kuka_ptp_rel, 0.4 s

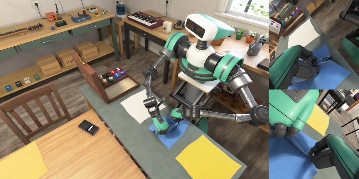R joints 72 2 -60 64 74 -71 -41, 539 137 822, 1 0 -100, 1 100 0, 0, tips 19 39 124, 24 51 125, 6 42 123, -10 43 56, -22 42 51. L joints 51 62 -50 119 95 -68 -47, 402 139 822, 0 0 -100, 1 100 0, 0, tips 19 -41 122, 23 -55 124, 5 -45 125, -10 -43 56, -22 -42 51. Torso joints 194. Base. Camera 1002 489 1717, -44 -58 -68, -78 63 -4

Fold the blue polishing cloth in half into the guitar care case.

R: PTP_REL {A1 1.66, A2 0.11, A3 0.93, A4 1.41, A5 0.39, A6 -2.06, A7 1.74}
L: PTP_REL {A1 1.73, A2 0.26, A3 1.38, A4 0.92, A5 1.55, A6 -2.01, A7 1.55}
